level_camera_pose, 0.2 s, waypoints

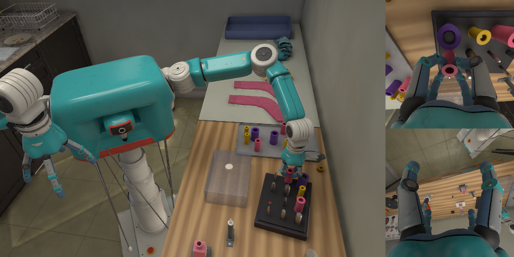R -346 483 436, 0 100 0, 95 0 32, 126, tips 0 -73 123, 72 0 123, 0 72 123, -72 0 123. L 296 855 695, 0 100 1, 41 0 -91, 21, tips 0 17 122, 17 0 122, 0 -17 122, -17 0 122. Base. Camera 969, -5 66 75, 100 8 0
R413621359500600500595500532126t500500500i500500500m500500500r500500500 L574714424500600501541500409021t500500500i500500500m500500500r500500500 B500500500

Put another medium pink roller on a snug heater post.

R414621359500600500595500532126 L574721424500600501541501409006t500472480i459500464m500541463r541500462
